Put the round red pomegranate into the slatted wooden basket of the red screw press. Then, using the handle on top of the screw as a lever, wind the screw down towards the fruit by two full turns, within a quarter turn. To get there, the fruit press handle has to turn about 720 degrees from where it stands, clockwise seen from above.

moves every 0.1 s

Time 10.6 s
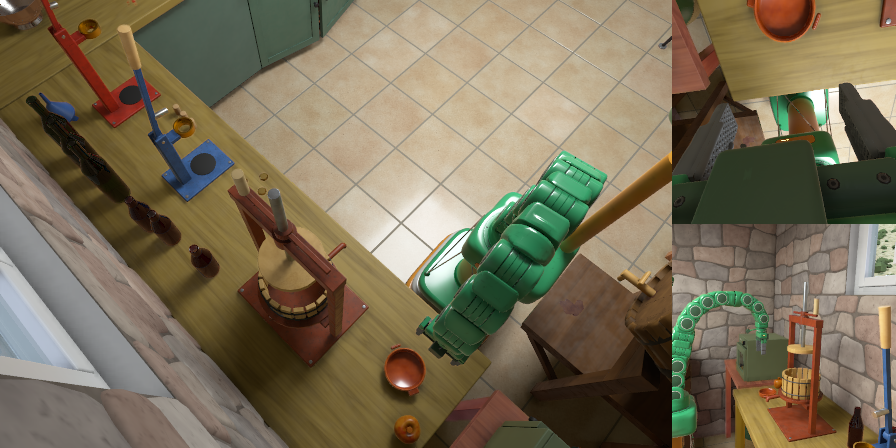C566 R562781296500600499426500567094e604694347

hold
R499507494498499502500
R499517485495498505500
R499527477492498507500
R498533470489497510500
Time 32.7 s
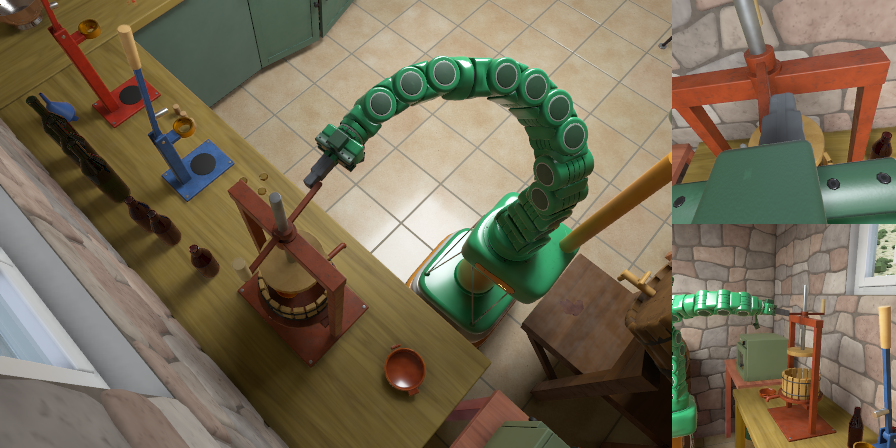C566 R487709368435516426425500566000e593707438

R538499464
R527500458
R520500453
R509500449
R499500448
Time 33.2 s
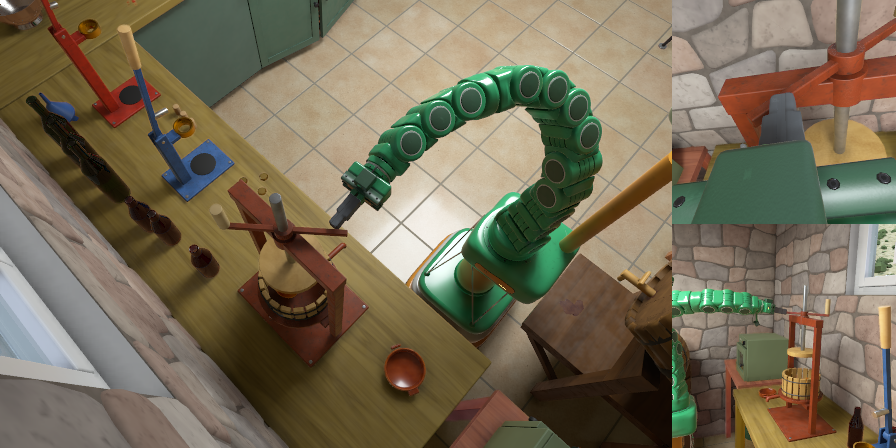C566 R498709343435517426424500565000e601702429

R491499453
R488499460
R485499466
R483499472
R494497489
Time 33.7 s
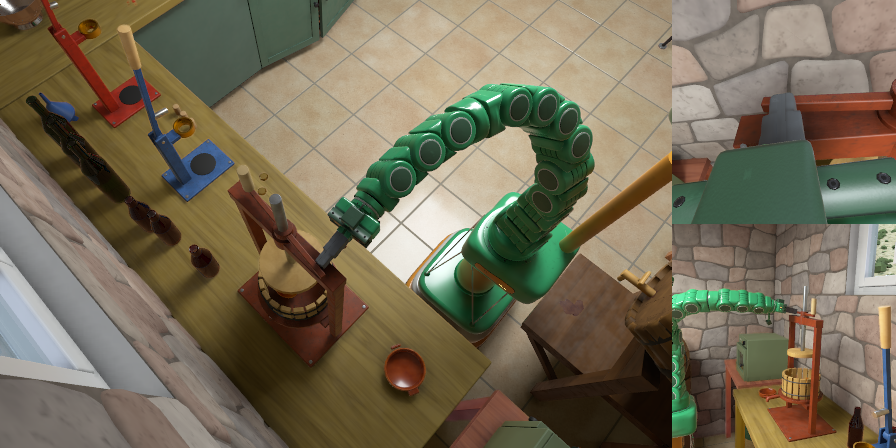C566 R491709324436517425424500565000e592699413

R508493510500500500523
R507488530499501500500
R498487540499502501540
R487488545500503501500
R480488546500503500540e498500516
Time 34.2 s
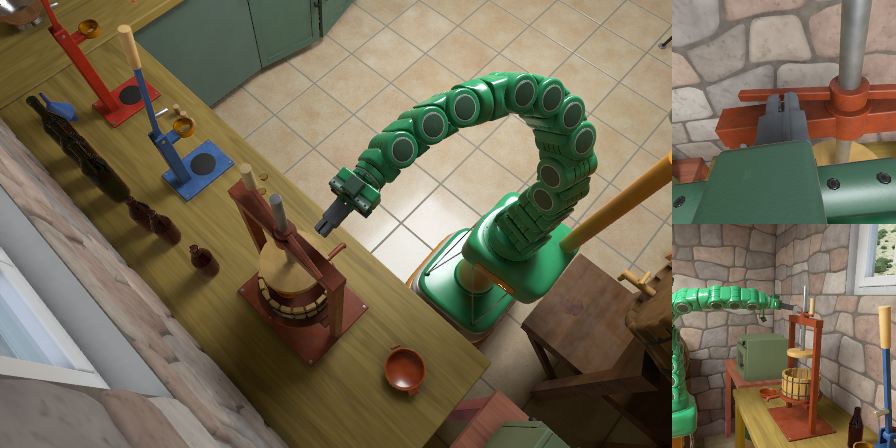C566 R490703342433516427426500567010e596699421

R473489547499504500540e492501514
R471492544499504501536
R469492544499505501500
R468492543499505501512
R465495538500505500500
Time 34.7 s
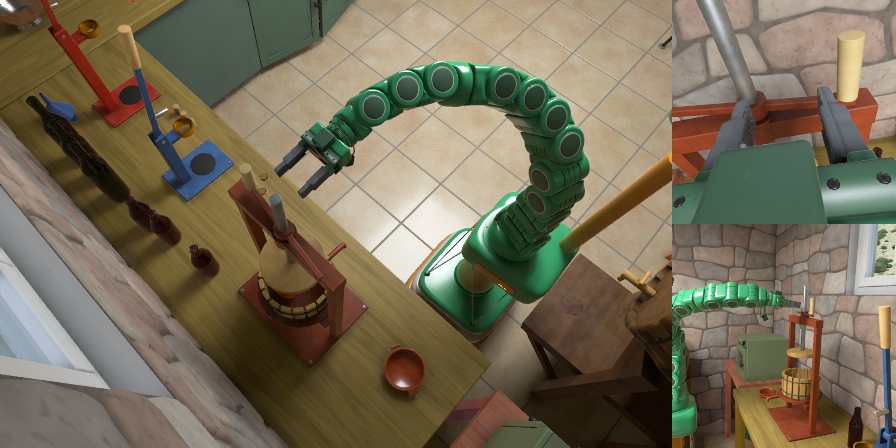C566 R474699366428514432432500573058e589701428

R462496533500505500500
R463498515
R462502497499502501495
R467504484499502501500
R472504479500502501488
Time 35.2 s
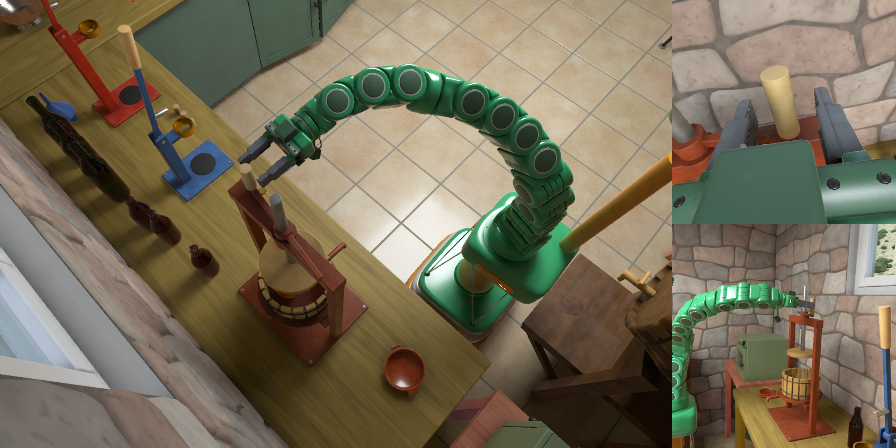C566 R455699369425514435435500576047e573705421

R478505479500501500500
R483503483
R489502490
hold
hold
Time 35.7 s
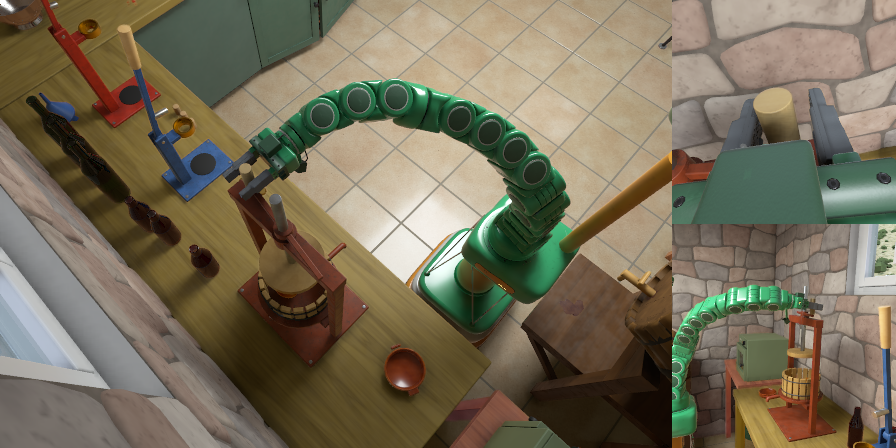C566 R449701363425514436435500576044e565708413

R500499500500500500476
hold
hold
hold
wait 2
R510500508
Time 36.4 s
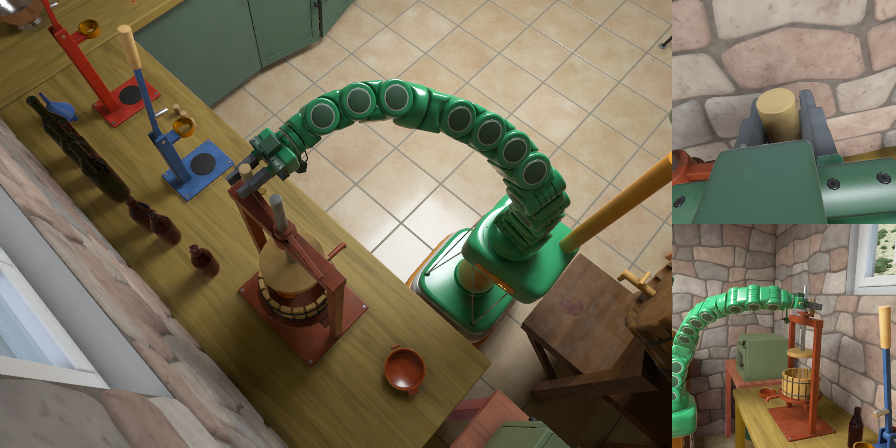C566 R449700362425514436435500576028e565708413

R522500515500499500500
R533499517
R540499515500496500500
R545499511500495500500
R545499505500494500500
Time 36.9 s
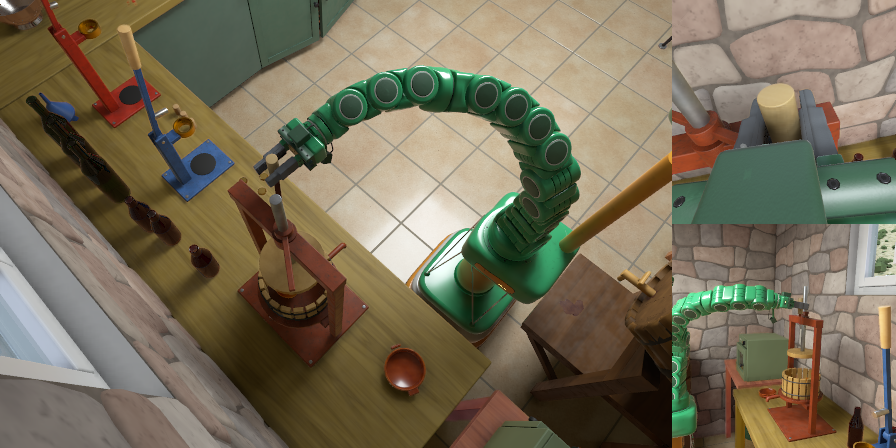C566 R465700369424513437436500577029e582704426

R545499498500494500500
R545499493500494500500
R545499486501493499500
R541499480501493499500e526494505
R538498474500493500500e522494500
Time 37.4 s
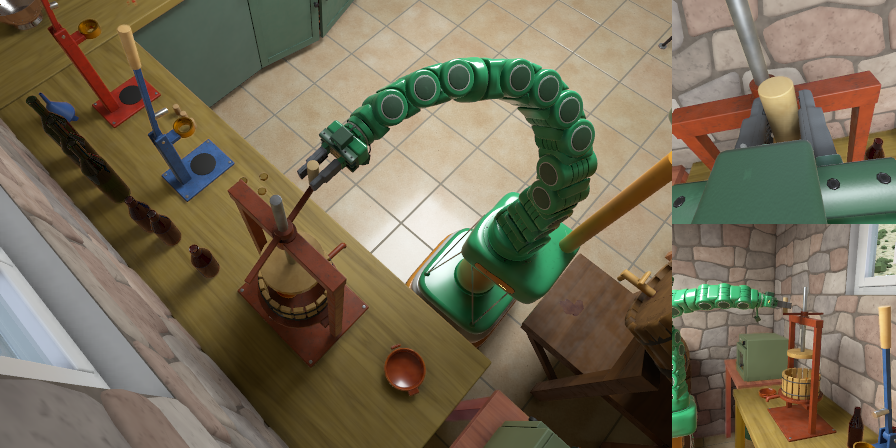C566 R487700365428514432431500573026e599701433

R532498469500494500500e516495496
R526498464501494500500e509495490
R520498460500495500500
R513498457499495500500
R507499456500495500500
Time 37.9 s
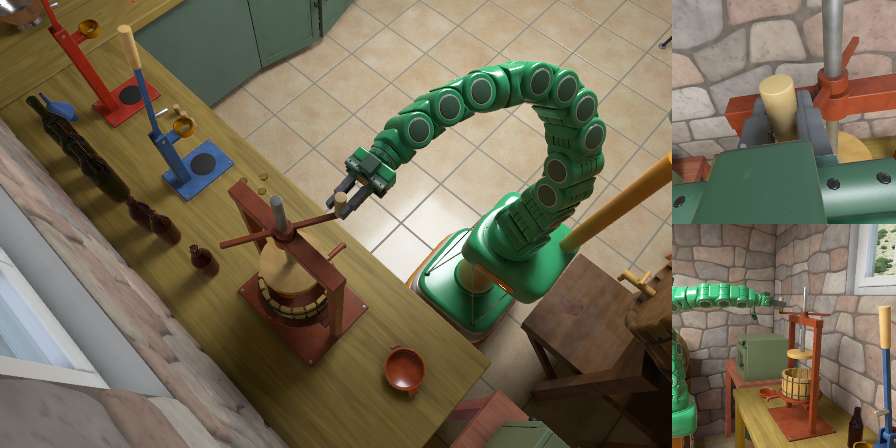C566 R500700347433514427427500568024e605698427

R500499456500495500500
R494499457
R488499458500496500500
R482499461
R476499464
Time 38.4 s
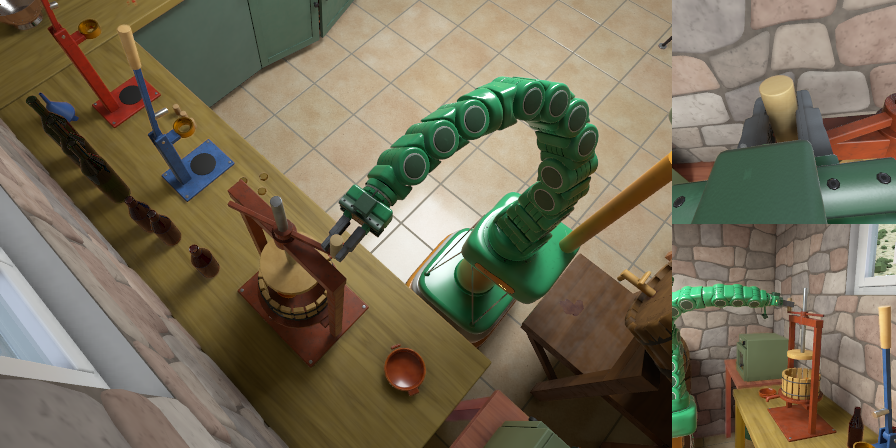C566 R496700325436514424423500564024e596696413

R472499468499499500507
R468499473499499500506
R465499478
R467499485
R473499490499499500520
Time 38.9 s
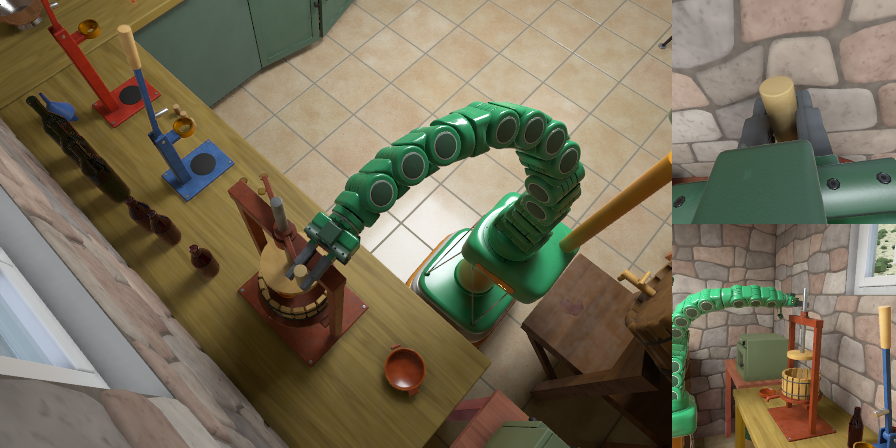C566 R480700312436515424423500564024e581698398

R483499495
R494499498
hold
hold
R500500500
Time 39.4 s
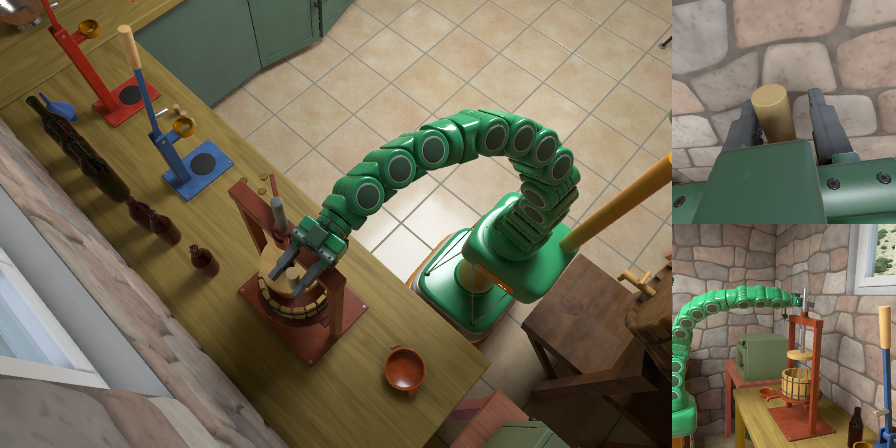C566 R475700311437514424423500564044e577699395

hold
hold
hold
R509498511
R518496523500500500497
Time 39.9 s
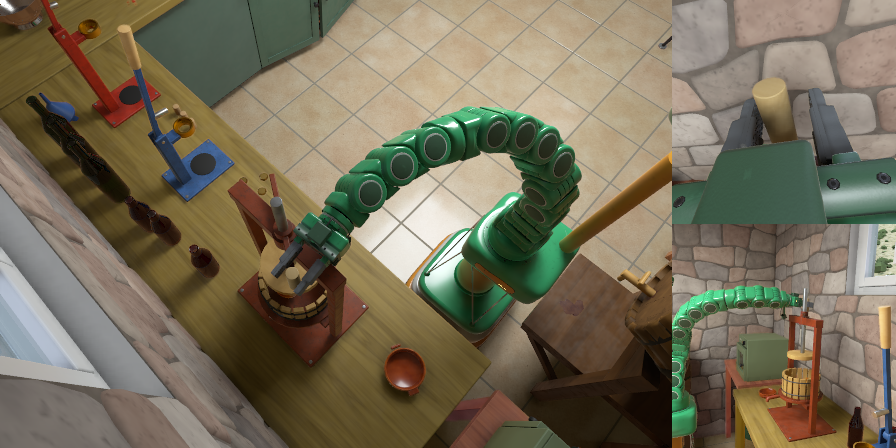C566 R478699314437514424423500564044e578699397

R523494534
R522498539501500499500
R515500546502501499500
R507502552502501499500
R495505553502501498482e505503529
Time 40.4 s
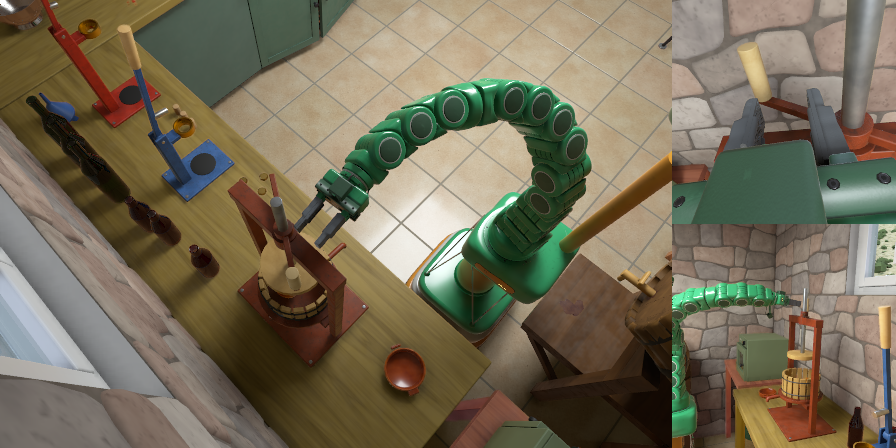C566 R486699338436515425424500565034e589698416

R484505552502500498475e495505524
R474504548501498499500
R466501543501497500494
R466501534501497500500
R469500528500497500500
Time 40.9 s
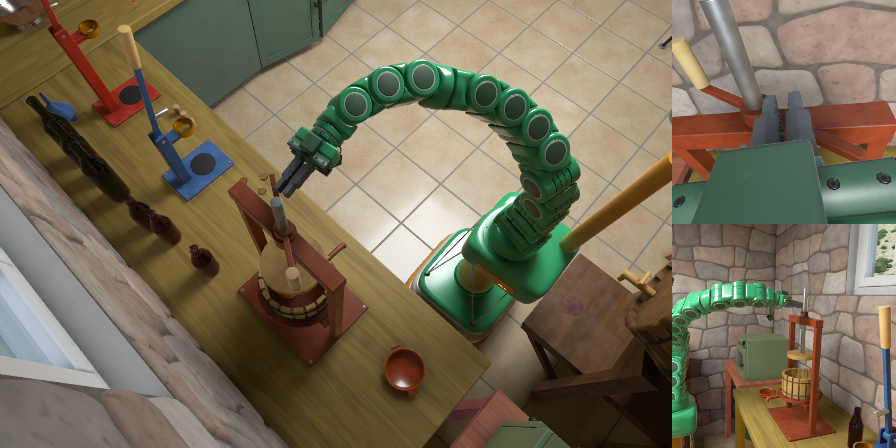C566 R471700361439517422421500561009e579704425

R472501523500497499497
R478500519
R482501514500499500500
R484499513499499501500
R484500512499499500500e477512491
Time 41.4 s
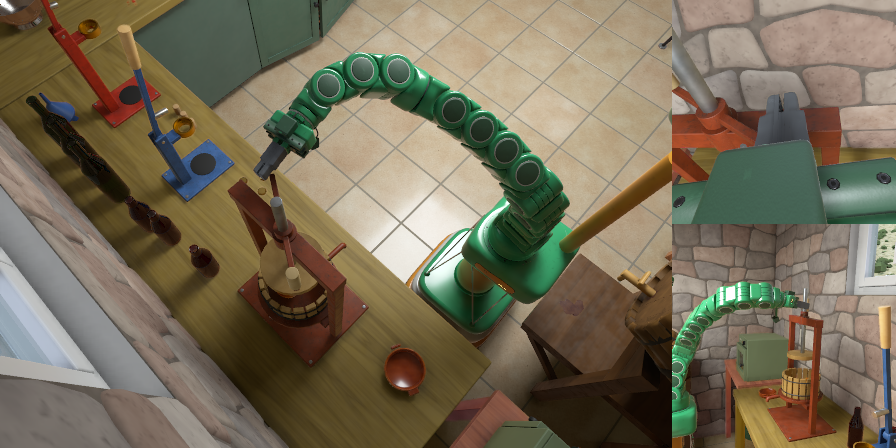C566 R460700370442517420419500559003e564711420

R486500512500499500495e476512493
R485508514500498500500e475517495
R485517513500498501500
R491520508
R502515500e506505503
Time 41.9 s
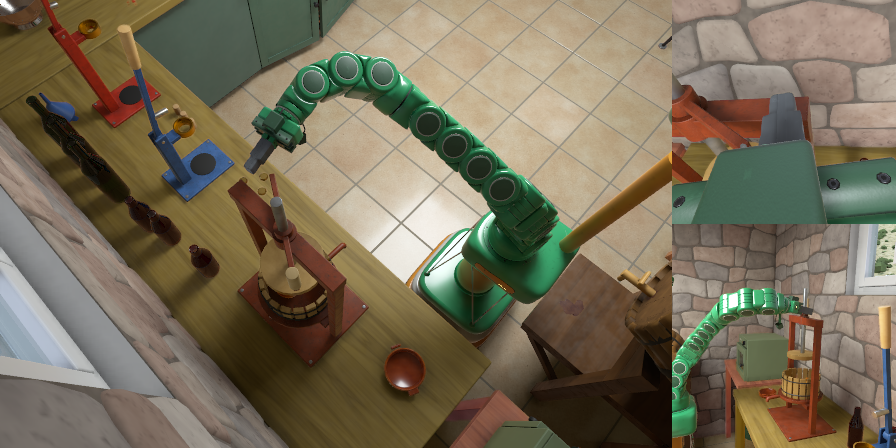C566 R454706376444517419418500557000e554719418

R510513495e516500504
R512508493e521493511
R512503495500502499500
R514498498500503500500
R517499500500504500500
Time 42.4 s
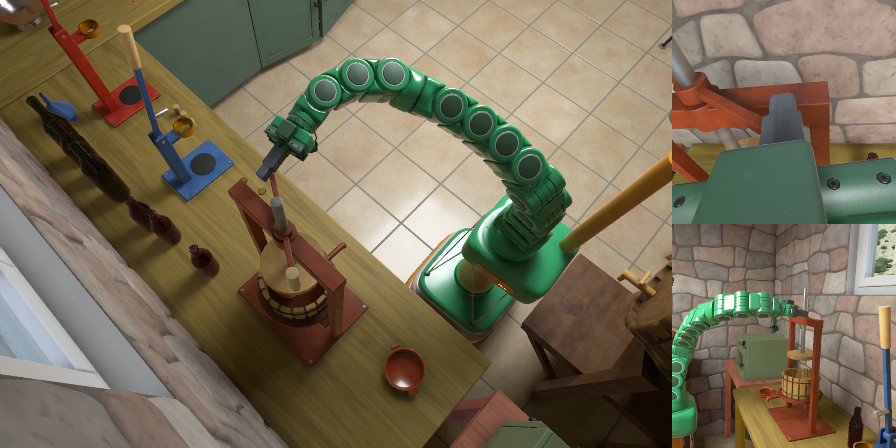C566 R461709373442517420419500559000e565716425

R521499503500505500500
R523499501501505500500
R526500499501505499500
R536500493
R546500486
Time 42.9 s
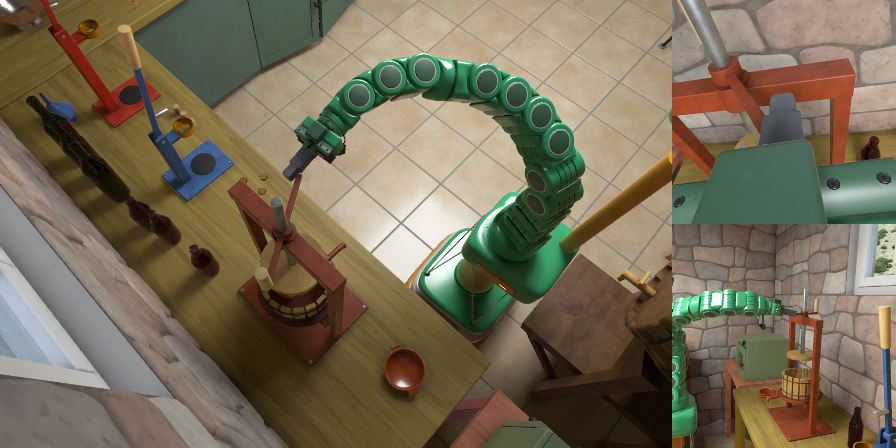C566 R476709373436517425424500565000e583710436

R548500478
R545500471
R538499463
R530501457
R520500451
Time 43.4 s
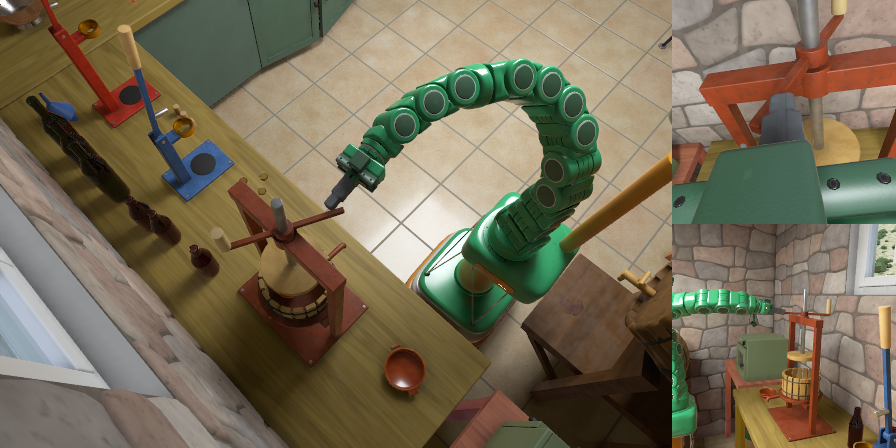C566 R497709354436517425424500565000e600705435

R509499449
R498501448
R490500454
R488500463
R490500471
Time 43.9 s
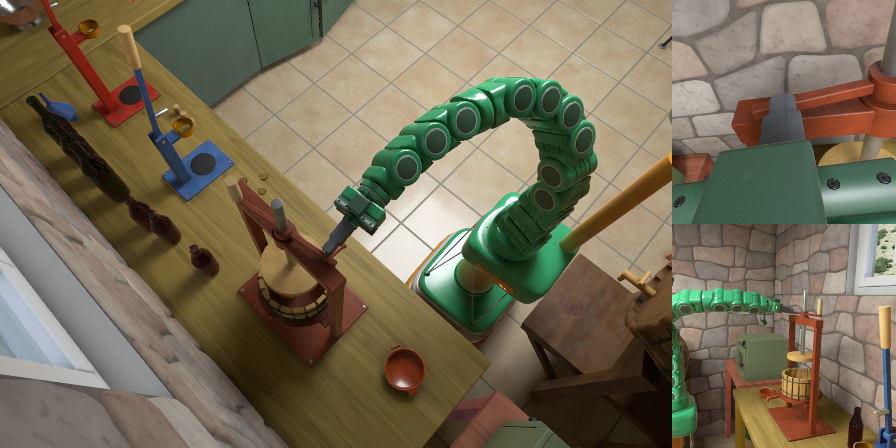C566 R494709330436518425424500565000e595700419

R494500484
hold
hold
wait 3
R499500501
hold
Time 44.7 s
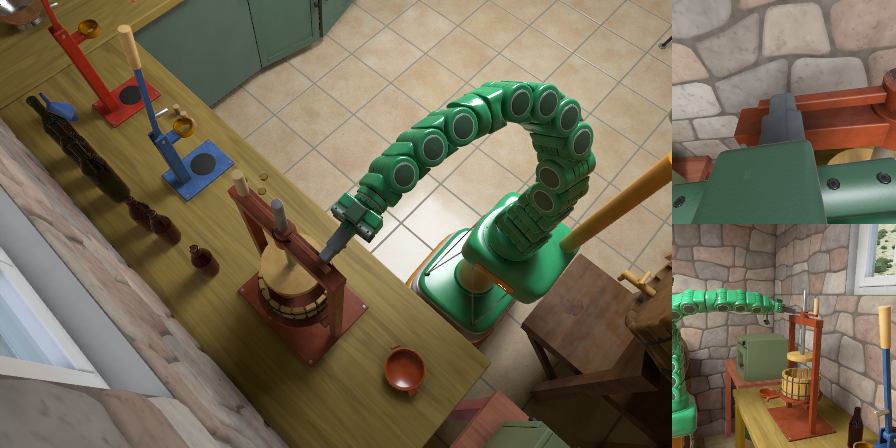C566 R493709327436517425424500565000e593700416

hold
hold
R509498510
R518496521500500500528
R524494528
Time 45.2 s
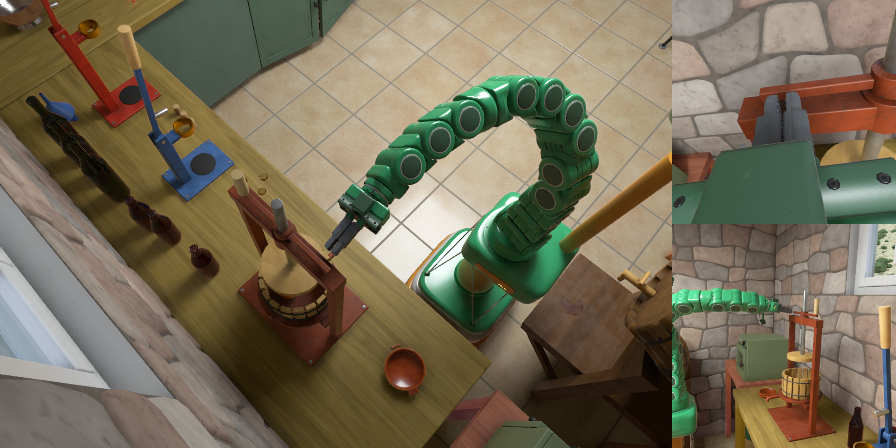C566 R498708333436517425424500565013e597700420

R528493532500500500540
R530491535500500500540e536497526
R529493534501500500540
R526494529501499500540
R519495522500499500530
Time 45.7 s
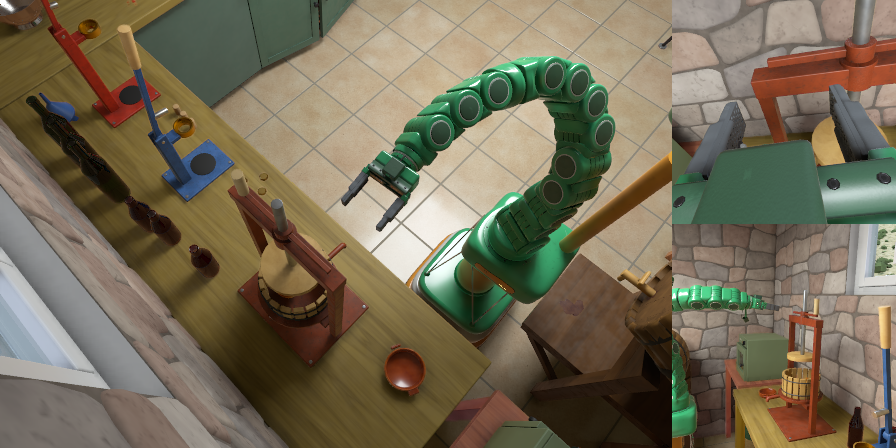C566 R513704350436517425424500565085e614700433

R509498512500500499500
R503499504
hold
hold
hold
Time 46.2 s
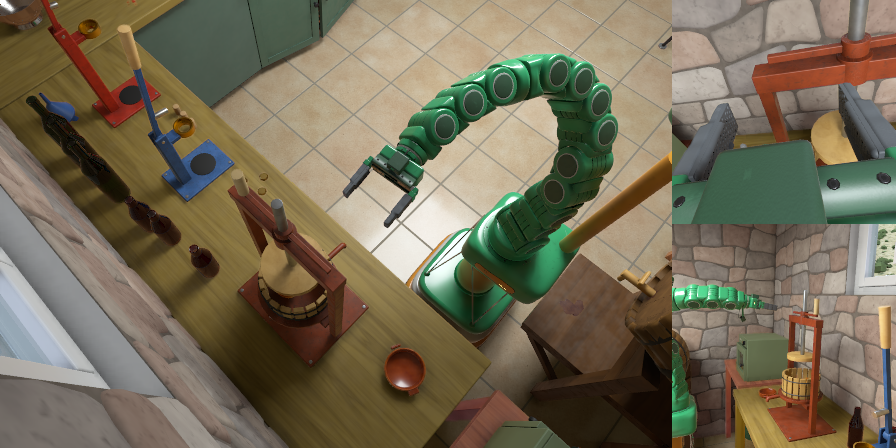C566 R514704352436517425424500565094e617700435

hold
hold
hold
hold
hold
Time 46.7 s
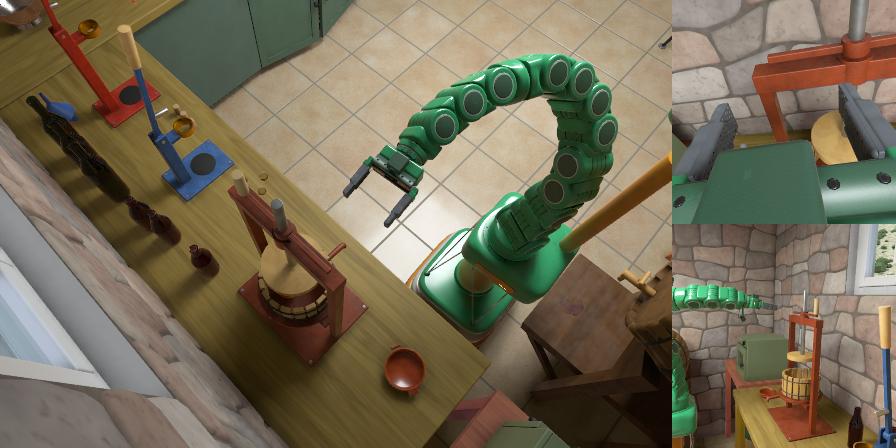C566 R514704352436517425424500565094e617700435

done
